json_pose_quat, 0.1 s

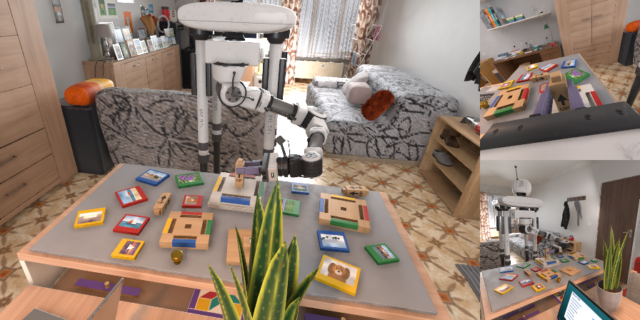R 510 90 118, 1 -99 -16, -100 -1 0, 27. Base. Camera 1322 211 568, -88 -13 -46, -17 99 3
{"arm": {"position": [0.510, 0.090, 0.118], "rotation": [0.457, 0.543, -0.535, 0.460], "gripper": 0.027}, "base": [0.000, 0.000, 0.000]}

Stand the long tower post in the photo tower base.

{"arm": {"position": [0.510, 0.091, 0.111], "rotation": [0.455, 0.543, -0.536, 0.459], "gripper": 0.000}}
